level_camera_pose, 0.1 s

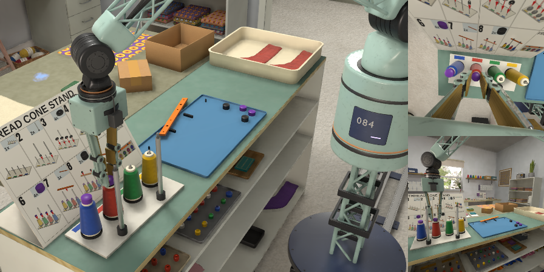R -250 780 1022, 0 100 0, 54 0 84, 27. Base. Camera 931, 0 54 84, 100 -1 0
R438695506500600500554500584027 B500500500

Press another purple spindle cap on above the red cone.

R438697506500600500554500584017
